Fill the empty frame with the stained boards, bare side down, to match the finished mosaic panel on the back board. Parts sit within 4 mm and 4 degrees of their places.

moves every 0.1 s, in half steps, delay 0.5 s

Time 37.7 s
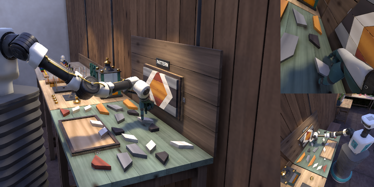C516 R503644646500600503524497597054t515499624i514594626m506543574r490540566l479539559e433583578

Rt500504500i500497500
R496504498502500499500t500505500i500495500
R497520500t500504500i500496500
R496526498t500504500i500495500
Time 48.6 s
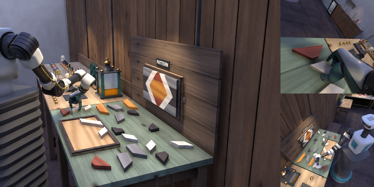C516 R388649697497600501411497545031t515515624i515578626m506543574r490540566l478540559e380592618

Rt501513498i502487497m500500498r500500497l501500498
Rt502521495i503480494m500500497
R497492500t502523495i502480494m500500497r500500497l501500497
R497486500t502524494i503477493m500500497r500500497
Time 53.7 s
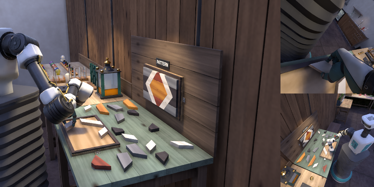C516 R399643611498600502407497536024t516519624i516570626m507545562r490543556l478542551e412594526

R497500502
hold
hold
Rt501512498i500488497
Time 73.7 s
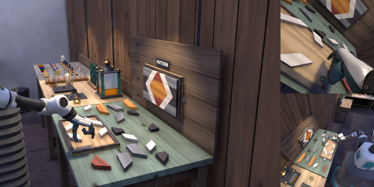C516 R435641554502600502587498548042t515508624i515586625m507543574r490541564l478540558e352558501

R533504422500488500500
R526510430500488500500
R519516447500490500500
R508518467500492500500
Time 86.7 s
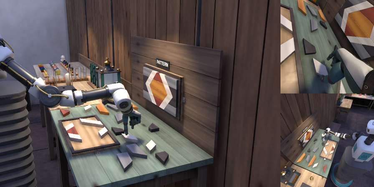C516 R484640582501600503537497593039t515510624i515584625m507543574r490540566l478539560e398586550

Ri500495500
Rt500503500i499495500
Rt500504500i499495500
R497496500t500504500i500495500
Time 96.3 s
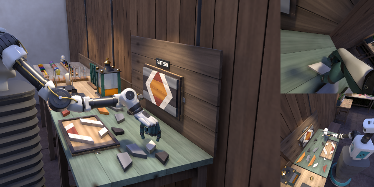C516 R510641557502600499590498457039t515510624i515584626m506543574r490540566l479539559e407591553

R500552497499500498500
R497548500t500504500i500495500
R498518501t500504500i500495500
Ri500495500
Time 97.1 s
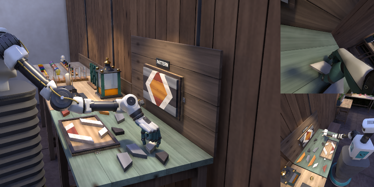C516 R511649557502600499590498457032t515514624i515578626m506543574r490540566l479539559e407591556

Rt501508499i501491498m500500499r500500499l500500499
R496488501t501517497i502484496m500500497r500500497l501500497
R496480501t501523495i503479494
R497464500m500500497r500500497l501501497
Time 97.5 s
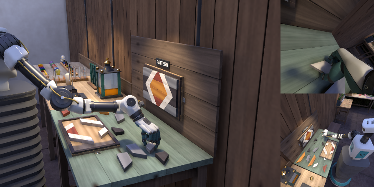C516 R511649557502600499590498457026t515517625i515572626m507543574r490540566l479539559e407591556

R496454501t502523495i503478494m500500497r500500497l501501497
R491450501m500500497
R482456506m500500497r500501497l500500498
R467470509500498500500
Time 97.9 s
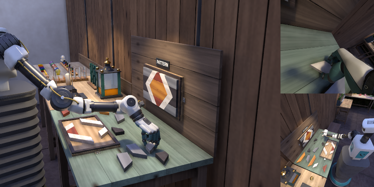C516 R511648557502600499590498456023t515519624i515570625m507543572r490540564l479539557e407592555

R446486514m500500497r500501497l500500498
R424496520500498500500
R407496525500498500500m500500497r500501498l500501498
R398496529500496500500
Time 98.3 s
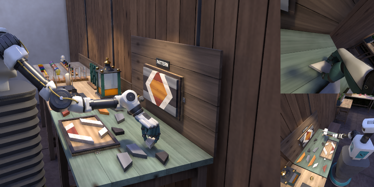C516 R510641557502600499590497456023t515519624i515570625m507543568r490540560l479540554e406592551

R396496530
R396498530501496502500m500501499r500501499l500501499
R396498530501496502500
R396498530
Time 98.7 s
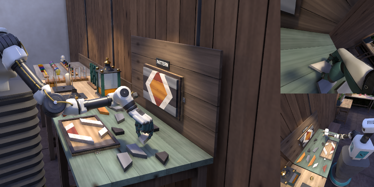C516 R499638560503600499590497458023t515519624i515570625m507543565r490541557l479540552e396598543

R397498532500498500500
R397498532500496500500
R399498531
R407500528501496502500
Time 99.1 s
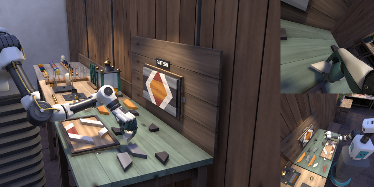C516 R479638566503600499592497460023t515519624i515570625m507544563r490542556l478541551e383603536

R419500524
R440502519
R456504514498498501500
hold
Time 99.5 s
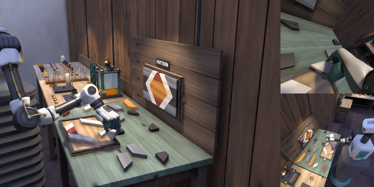C516 R458638571503600499592497462023t515519624i515570625m507544563r490542556l478542550e367609536

R492500506
hold
hold
hold
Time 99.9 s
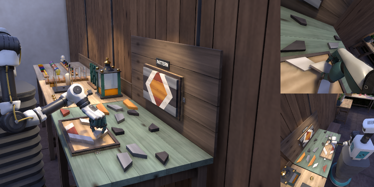C516 R444638576503600500593497463023t515519624i515570625m507544563r490542556l478542550e354612541

hold
hold
hold
R498498504
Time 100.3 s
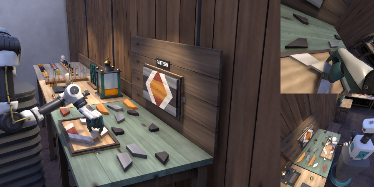C516 R442639576503600499593497464023t515519624i515570625m507544563r490542556l478542550e353612542

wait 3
R503500500501502502500
R506502501
R506504501
R501508502
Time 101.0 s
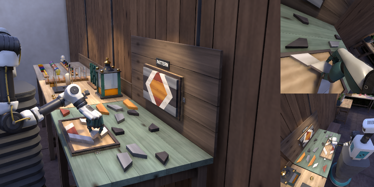C516 R442639576503600499593497464023t515519624i515570625m507544563r490542556l478542550e353612542

R498514501
R497522502
R498524504
R500522503
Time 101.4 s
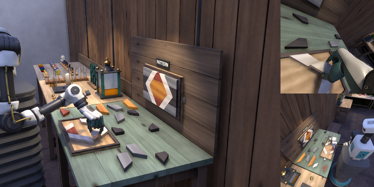C516 R442640576502600500593498463023t515519624i515570625m507544563r490542556l478542550e354612542

R500514503
R498508501
R498502501
hold
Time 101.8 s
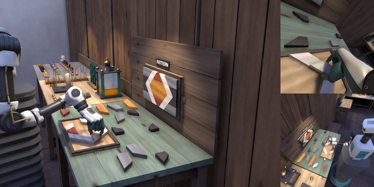C516 R442644576502600500593498463023t515519624i515570625m507544563r490542556l478542550e352612542

hold
Rt501512498i501489498
R498498501t500501500i500499500
Rt500498500i500502500
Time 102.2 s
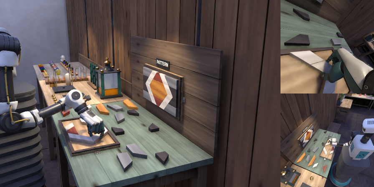C516 R442646576502600500593498463023t515519624i515570625m507544563r490542556l478542550e352612542

R501496502t500496500i500504500
R503484500t500490500i500512500m500499503r500499502l500499501
R508470497500498500500t500487500i500515500m500499506r500497503l501498505
R520466490500490500500t500493500i500510500m500499508r500498506l500499504
R536470482500482500500m500500506l501498504
R557480469500474500500t500501500m500500505r500500503l501499504
R573490457500466500500r500500502l501499504
R584496452499462498500t500501500r500500502l500501503
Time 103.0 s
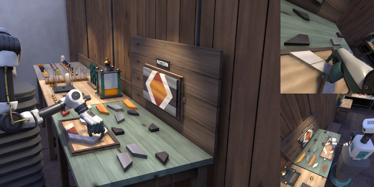C516 R443645576502600500593498463035t515512625i515579626m507544565r490542557l478541551e353612541

R587498450500460497500r500500502l500500502
R588496451502458499500m500500501r500500502l500500501
R587496450500458500500r500500502
R587496450500458500500
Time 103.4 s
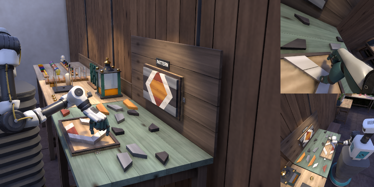C516 R451640571502600500597498476043t515507625i515586626m507543573r490540562l479539557e366604525

R589498449502460499500
R583500455500462497500
R574508459500466497500
R555514470499474498500
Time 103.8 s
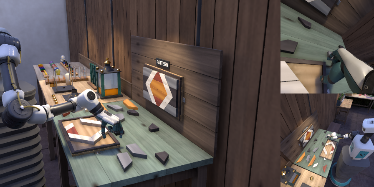C516 R468640561502600501600498504042t515507625i515586626m507543574r490540565l479539559e382585507

R535518480500482500500
R516512491
hold
R498498501499500498500
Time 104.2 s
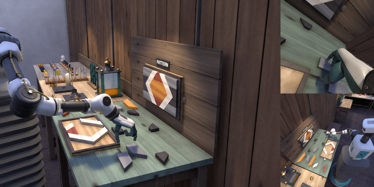C516 R485641551502600501595498530042t515507625i515586626m507543574r490540566l479539560e391577507

hold
hold
R495516504t500504500i500497500
R495530504
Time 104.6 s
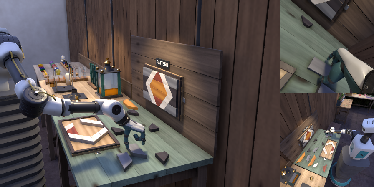C516 R492644547502600502591498540042t515507625i515586626m507543574r490540566l479539560e394580511

R495528504
R498512501t500503500i500497500
R498502501t500503500i500497500
Rt500503500i500496500
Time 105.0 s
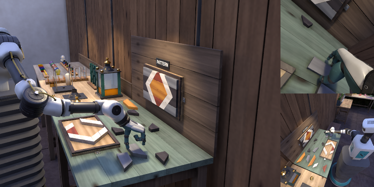C516 R492644547503600501591497541042t515508625i515586626m507543574r490540566l479539560e394580512

Rt500503500i500495500
Rt500504500i500494500
Ri500494500
Rt501500500i501497500
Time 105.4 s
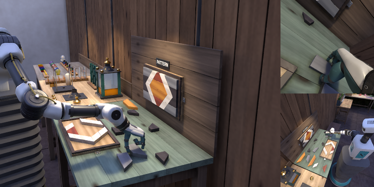C516 R492649547502600501591497540036t515512625i515582626m507543574r490540566l479539560e393584514

R497488502t501509499i501490498m500500499r500500499l500500499
R497480502t501518497i502483496m500500497r500500497l501500497
R498464501t501523496i502479495
R497456500m500500497r500500497l501501497
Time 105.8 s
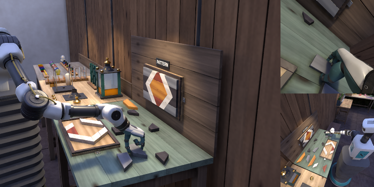C516 R492649547502600501591497540030t514515625i515577626m507543574r490540566l479539560e393584514

R494450502t502524495i503478495m500500497r500500497l501500497
R486456505500504500500m500500497r500500497l500500498
R474470511500512500500m500500497r500500497l500500498
R458488518500520500500
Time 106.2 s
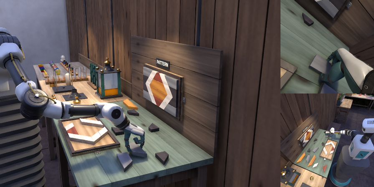C516 R492646547502600501591497540028t515516624i515574625m507543572r490540563l479539557e393581512

R441496525500530500500m500500497r500501497l500501498
R429498529500536500500
R422496532500540500500m500500497l500501498
R420498533500540500500m500501498r499501499
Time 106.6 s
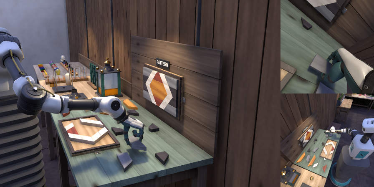C516 R490638548503600501593497537028t515516624i516575626m507543568r491540560l479539554e394574506

R426496531500538500500
R437498526501532502500
R451498521501524502500m500501499r500502499l500501499
R469498515500516500500
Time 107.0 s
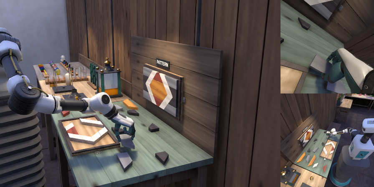C516 R477638553503600500599497516028t515516624i516575626m507543565r491541557l479540552e387574501

R484498509500510500500
R494498505
hold
hold
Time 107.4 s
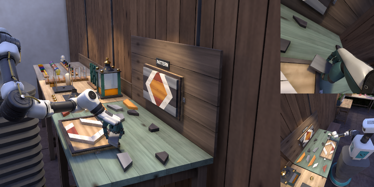C516 R464638558503600500600497493028t515516624i516575626m507544564r490542557l478541551e379582504

B500502504
B498506514
B495513528
B491520543
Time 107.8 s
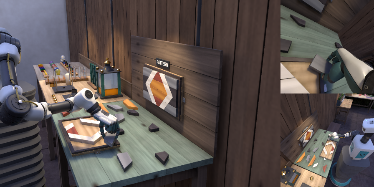C516 R462638559503600500599497489029t515516624i516575626m507545563r490543556l478542551e377585505

B488526555
B486531565
B485534572
B485534575
B485534575
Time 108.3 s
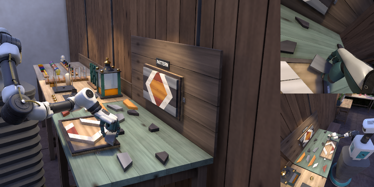C516 R461639568503600501600497494029t515516624i516575626m507545563r490543556l478542551e379585512

B485533572
B486529564
Rt503523495 B489524554
B492519541
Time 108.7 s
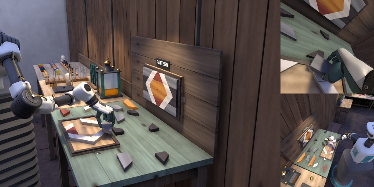C516 R450638603503600501599497514029t515516624i516575626m507545563r490543556l478542551e381586532

B495513527
B498506513
hold
hold
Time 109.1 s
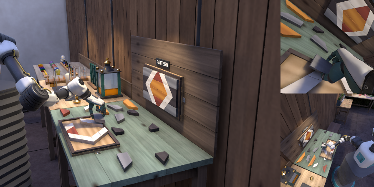C516 R433638635503600501594497533029t515516624i516575626m507545563r490543556l478542551e380585551

hold
hold
hold
R495500504497500500500
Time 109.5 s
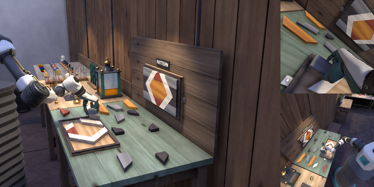C516 R426638645503600502592497540029t516517624i516575626m507545563r490543556l478542551e379585556

R496506505496498498500
R496510505
R498508504
R498510501
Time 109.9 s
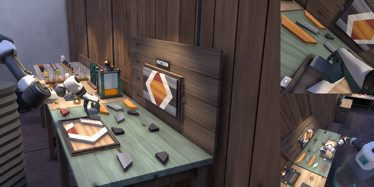C516 R427638644502600502592497540029t516517624i516575626m507545563r490543556l478542551e379585556

R498512501
R496510501
R494508499
R494510499
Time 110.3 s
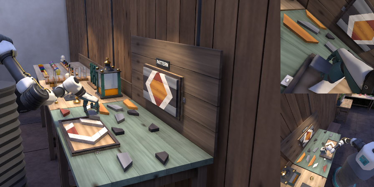C516 R426640645503600500591497540029t516517624i516575626m507545563r490543556l478542551e376589558

R497512500
R500508503
R500504503
R500502503
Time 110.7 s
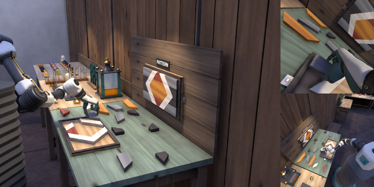C516 R426642645503600500591497540029t516517624i516575626m507545563r490543556l478542551e374591558

hold
hold
hold
R500496503498500501500
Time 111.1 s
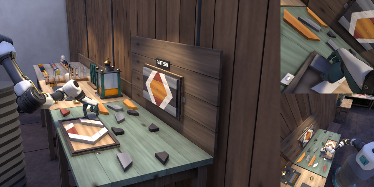C516 R426645644503600500591497540029t516517624i516575626m507545563r490543556l478542551e372593559

R502496503
Rt501522495
hold
R498498501
hold
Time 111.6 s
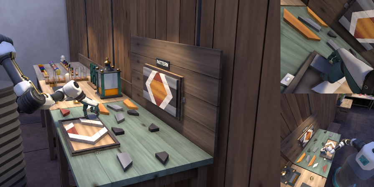C516 R426645644503600500591497540029t516517624i516575626m507545563r490543556l478542551e372593559

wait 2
Rt500517497i501483496
Rt500506499i500494499
Rt500499500i500501500
R497494502t501497500i501503500
R496482505500502500500t501495500i501505500
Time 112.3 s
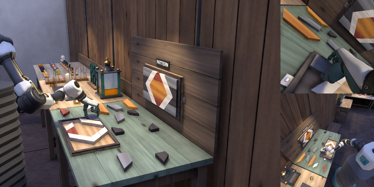C516 R426645645503600499591498540029t515516624i515575625m507545563r490543556l478542551e372593559

R496470508500504500500t500493500i500509500m500499505r500498504l500499504
R494470522500508500500t499496500i499506500m500499506r500499504l500499503
R488476538500514500500m500500506r500498507l501498505
R482486557500524500500m500500506l500500503
R475494572500532500500t500501500m500500505r500500503l500500503
R470498585500536500500r500500502l500500503
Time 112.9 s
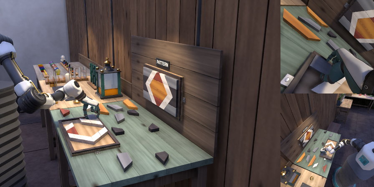C516 R426644645503600500592498540036t516512624i516579626m507545563r490543556l478542551e373592559

R470498588500536500500r500500502l500500502
R470498588500536500500
R470498585500538500500r500500501l501500501
R470498585500538500500r500500501
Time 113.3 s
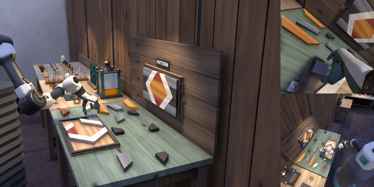C516 R424640653503600500596498528041t515509624i515584626m507544571r490540563l478540556e364604576

R470496588500538497500m500500501
R470496588500536497500l500499501
R469498587502536499500
R472502577502534499500
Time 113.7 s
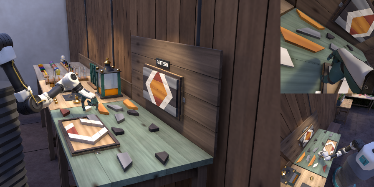C516 R418640670502600499600498504040t515510624i515584626m507544574r490540565l478540558e351610605

R475508568502530499500
R480514551500524500500
R487518534500516500500
R492512516
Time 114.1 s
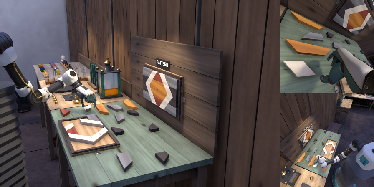C516 R412640687502600499598497478040t515510624i515584626m507544574r490540566l479539560e344605628

hold
hold
hold
hold
